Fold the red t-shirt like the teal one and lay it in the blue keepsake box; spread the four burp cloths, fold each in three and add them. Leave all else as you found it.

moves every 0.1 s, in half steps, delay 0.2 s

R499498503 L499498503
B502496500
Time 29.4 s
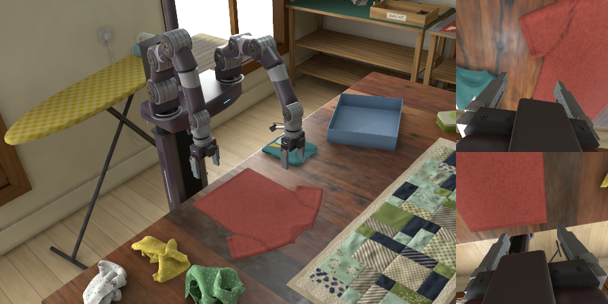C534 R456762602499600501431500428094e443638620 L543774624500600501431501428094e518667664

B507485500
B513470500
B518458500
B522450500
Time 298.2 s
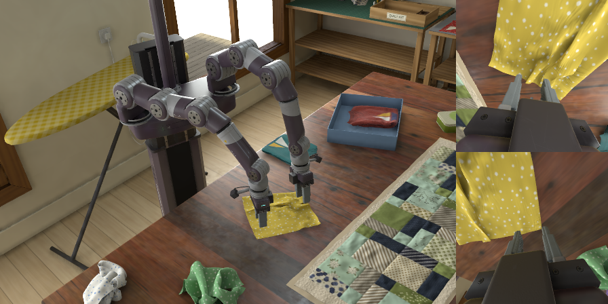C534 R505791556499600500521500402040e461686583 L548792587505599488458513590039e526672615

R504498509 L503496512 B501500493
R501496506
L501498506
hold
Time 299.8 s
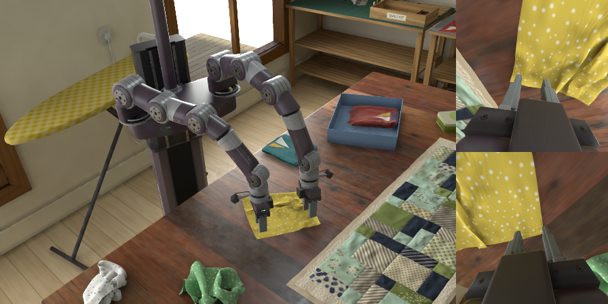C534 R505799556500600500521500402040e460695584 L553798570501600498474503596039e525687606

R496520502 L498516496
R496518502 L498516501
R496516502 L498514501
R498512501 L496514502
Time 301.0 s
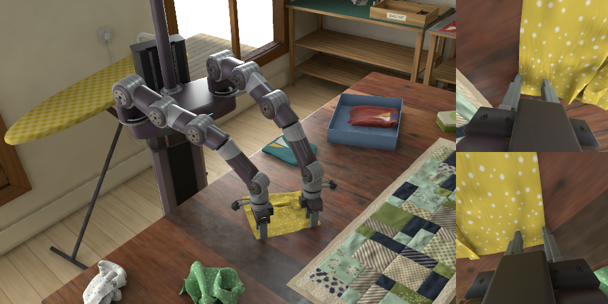C534 R505806557500600500521500402040e458705585 L554804568500600500479500598040e524697606

hold
hold
R496502506500500500496 L496502506500500500496
R495502509500500500490 L496502511500500500491
R495502509 L496502511
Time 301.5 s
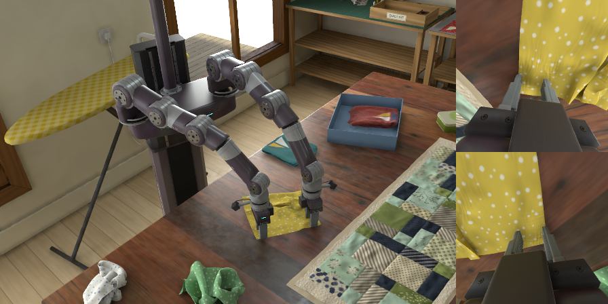C534 R505806557500600500521500402040e458706586 L554804568500600500479500598038e524697606

R495502509500500500497 L495502509500500500497
R495502509 L495502509
R495502509500498500497 L495502509500500500496
R495502509 L495502509
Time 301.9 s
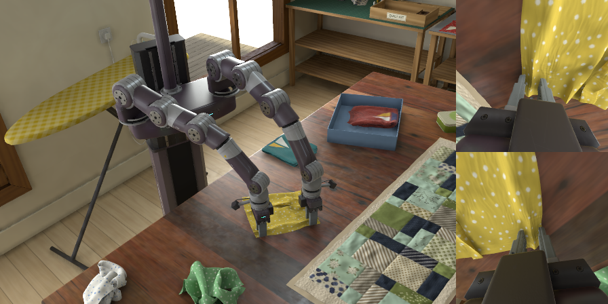C534 R505806558500600500521500402027e459704586 L553804569500600500479500598027e524696606

R494502507500500500496 L495502509501500502496
R494502507 L495502509
R494502507500500500496 L495502509500500500496
R495502509 L493502510
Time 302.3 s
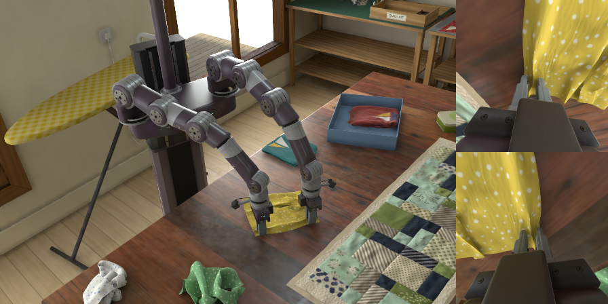C534 R504806559500600500521500402020e459702586 L553804570500600500479500598019e525695607

R494502507500500500496 L495502509500500500496
R494502507 L495502509
R494502507502500499494 L495502509500500500494
R493502510502500499494 L495502509500500500494
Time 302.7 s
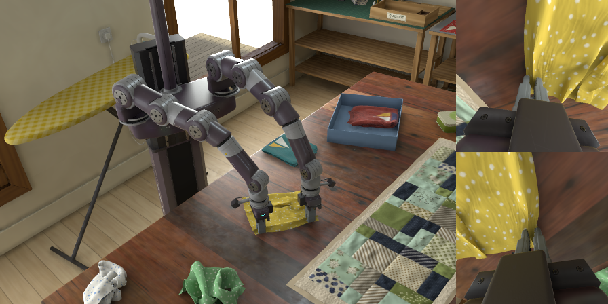C534 R504806560500600499521500402012e460701586 L553804571500600499479501598011e525694607

R493502510500500500500 L495502509
L495502509
hold
hold
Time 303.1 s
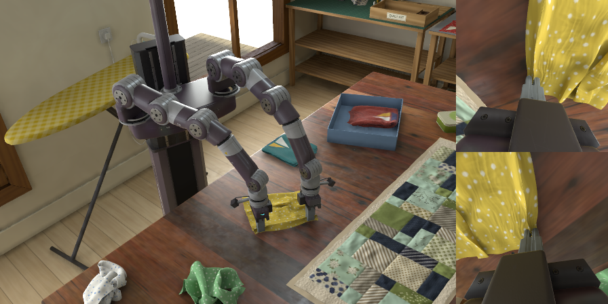C534 R504806561500600500521500402003e460700586 L553804572500600499479501598003e525693607

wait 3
R495498504 L495498504
R493478508 L493478508
R490452511500498500500 L490454513503498501500
R487434515500496500500 L488438516
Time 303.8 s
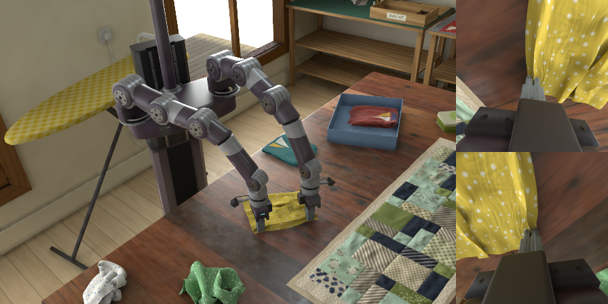C534 R504806562500600500521500402003e461697586 L552804573500600499479501598003e525691607

R484432518500496500500 L485436520500496500500
R481432522500496500500 L481434526500496500500
R478432525500494500500 L478432530500494500500
R474430529500494500500 L474430536500494500500
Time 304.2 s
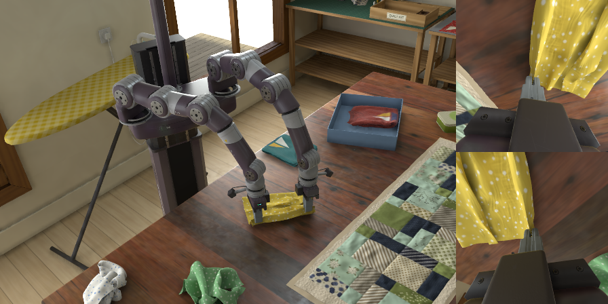C534 R501793564500600499523499403003e462679587 L550792576500600500477501597003e524676608

R471430533501494502500 L468430541501494502500
R465430535501494502500 L464428547503494501500
R464432538501494502500 L463430549503494501500
R465434540503494501500 L461434550500494500500
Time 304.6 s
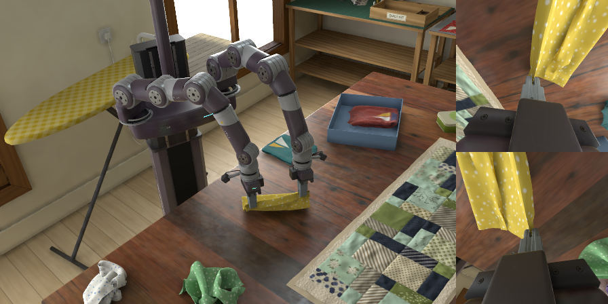C534 R496779570500600499527499404003e461661590 L544778584500600499473501596003e521658612

R465438540503494501500 L461438550500494500500
R463444539500494500500 L463442549503494501500
R463448541500494500500 L463446549503494501500
R464448542501494502500 L462446552501494502500
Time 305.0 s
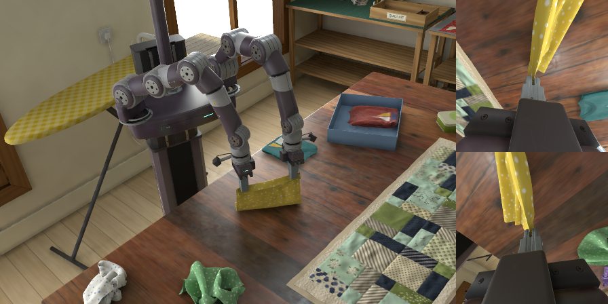C534 R490766578501600500531500405003e456646595 L537765594501600499469501595003e516643619

R462450543501494502500 L460450553501496502500
R461454546 L460452553501496502500
R462456548501496502500 L458454554503496501500
R460460548501494502500 L457458555502494499500
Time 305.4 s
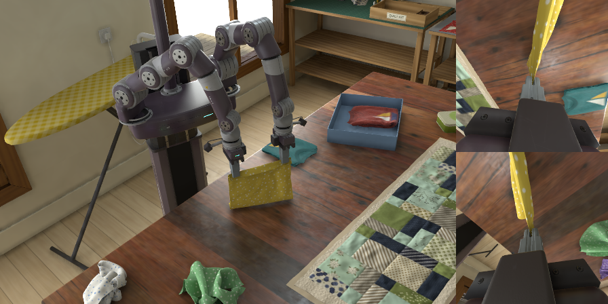C534 R482755587501600499535499406003e451634601 L529754604500600499466501594003e511632627

R463464545 L459464551
R476476529 L473476534501498502500
hold
hold
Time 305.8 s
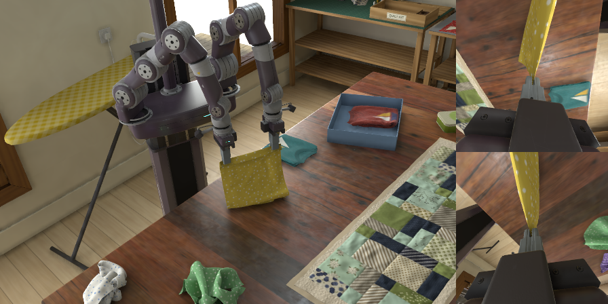C534 R475747596500600499537499407003e446626607 L521746615501600499463501593003e505624635

R499500498502498499500
hold
R496498502500500500500
hold
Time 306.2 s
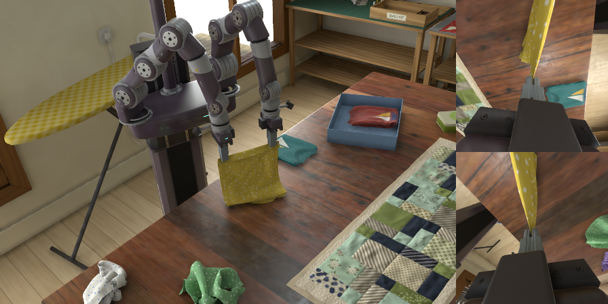C534 R475747596500600500538500408003e446626607 L521746615500600500462500593003e505624635

hold
R498500501
R498498501 L498496501
R498490501e500490500 L496488502e500490500
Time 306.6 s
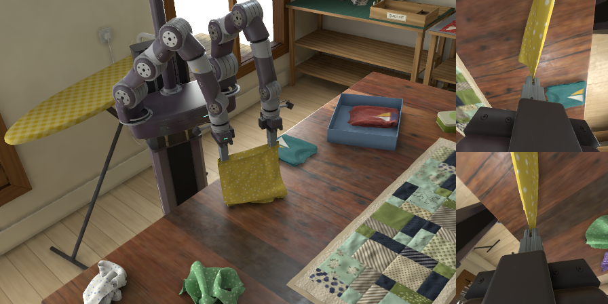C534 R475747597500600500538500408003e446626607 L521746615500600500462500593003e505624635

R496474502e500476500 L496474502e499476498
R496460502e500462500 L496460502e499462498
R496450502e496454502 L498450501e496454502
R496448502e495452502 L498446501e495452504
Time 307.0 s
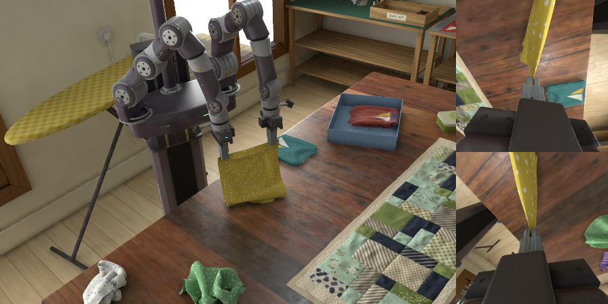C534 R475743597500600500538500407003e446621607 L521742615500600500462500593003e505619635

R497452499e496456502 L496452502e496454502
R497456499e498458501 L496456502e500458500
R498462501e502462499 L498462501e501462497
R496462502e502462499 L498462501e501462497
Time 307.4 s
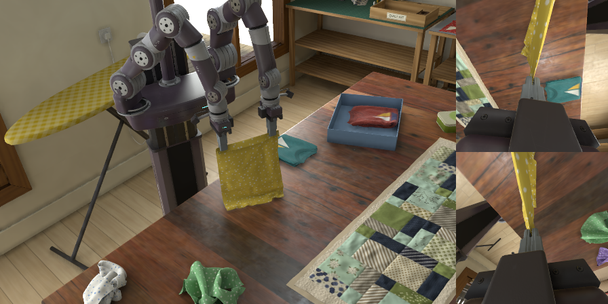C534 R475733596500600500538500407003e445612607 L521732616500600500462500593003e504609636

R496456502e500458500 L498456501e498460501
R496454502e498456501 L496454502e498456501
R496458502e500460500 L496456502e499458498
R496462502e502464499 L496462502e501462497
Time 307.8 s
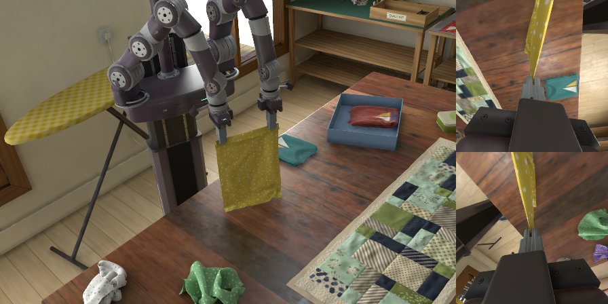C534 R475725596500600500538500407003e445603607 L521723615500600500462500593003e504601636

R498462501e502464499 L497462499e501464497
R498470501e507468497 L498470501e504470494
Re509482496 L496484502e506482493
hold
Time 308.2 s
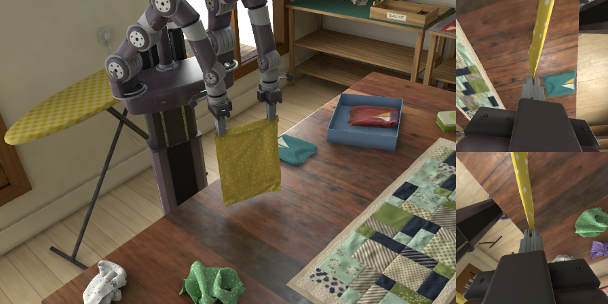C534 R475717597500600500538500407003e445596607 L521716615500600500462500593003e504593635

hold
R496496502
hold
hold
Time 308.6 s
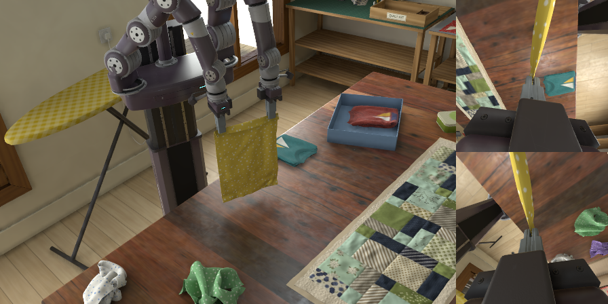C534 R475716596500600500538500407003e446595607 L521715615500600500462500593003e505593635

hold
hold
hold
hold
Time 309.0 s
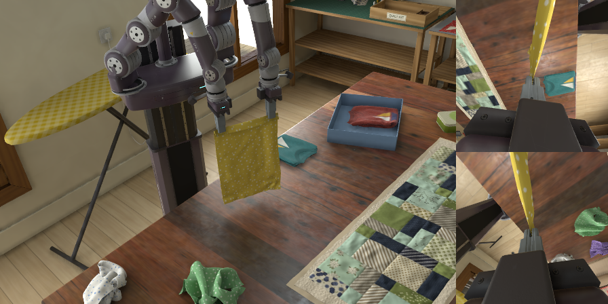C534 R475716597500600500538500407003e446595607 L521715615500600500462500593003e505593635

hold
hold
hold
hold
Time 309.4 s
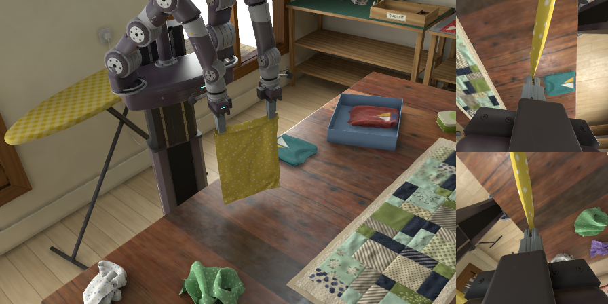C534 R475716597500600500538500407003e446595607 L521715615500600500462500593003e505593635

hold
hold
hold
hold
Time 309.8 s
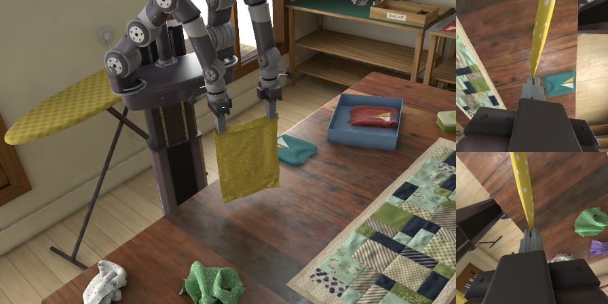C534 R475716597500600500538500407003e446595607 L521715615500600500462500593003e505593635

hold
hold
hold
hold
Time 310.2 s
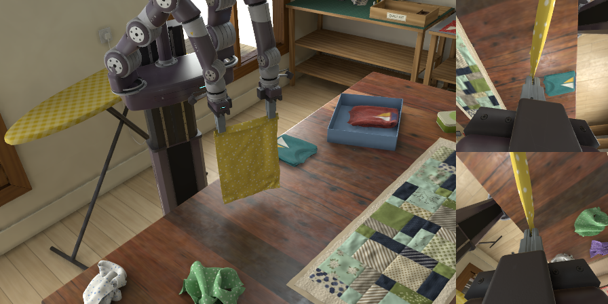C534 R475716597500600500538500407003e446595607 L521715615500600500462500593003e505593635

R500514491 L502514490
R504528480 L506528480499498498500
R509536472 L507536473
R510534469 L508534470
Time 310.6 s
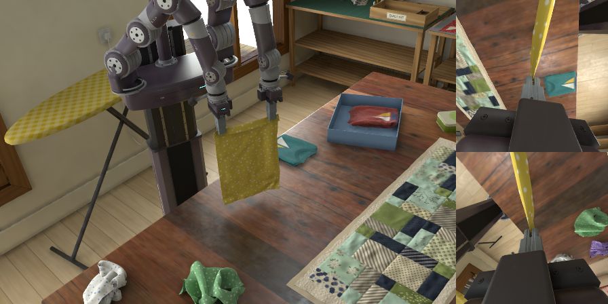C534 R475719595500600500538500407003e448598605 L522718614500600500462500592003e507595632

R510534469 L510534469
R508532470 L510532469
R508530468 L508530470
R511530466 L510530469
